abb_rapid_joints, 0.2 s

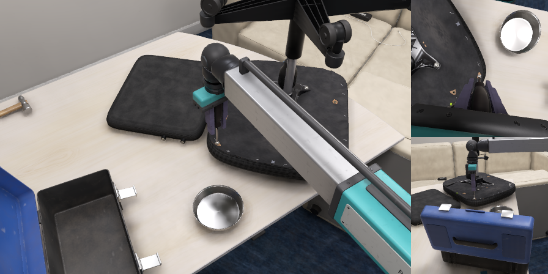R joints 3 88 362 0 -88 -5, 931 -39 148, 0 0 -100, -4 100 0, 32. Torso joints 685. Camera 239 413 1070, 56 -33 -76, -54 -84 -3
MoveAbsJ [2.5,88.1,361.9,0.0,-88.0,-4.5], vmax, fine, tool0;
g_MoveTo 31.8;
Set_torso [685.3];

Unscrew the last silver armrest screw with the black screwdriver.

MoveAbsJ [2.5,88.1,362.0,0.0,-88.1,15.2], vmax, fine, tool0;
g_MoveTo 0.0;
